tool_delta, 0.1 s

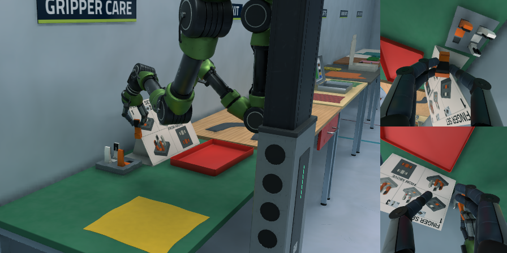R -4 401 1851, -18 96 20, -8 18 -98, 44, tips 0 -31 146, 12 30 147, -12 30 146. L -211 486 1805, 15 97 21, -95 8 29, 18, tips 0 17 145, 12 -17 146, -12 -18 146. Base. Camera 697, 1 26 96, 100 -4 0

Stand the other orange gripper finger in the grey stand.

R500500500500500500501t500500499i500500500m500500500 L488530490497526521485t500489496i500508497m500510497 B500500500
